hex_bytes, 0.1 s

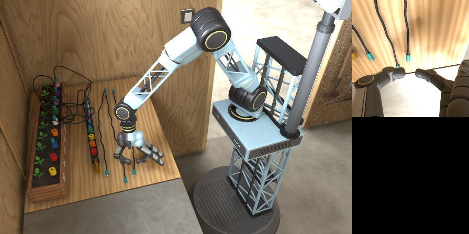R -169 1120 963, 7 98 -20, 100 -6 5, 21, tips 0 -24 158, 30 123 159, 0 21 160, -30 125 157. Base. Camera 2073, 1 66 75, 100 -2 0

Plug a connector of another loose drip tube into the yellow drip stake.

80F7F683F80680C7F2DC3800800800800800800800800800800800800800800800
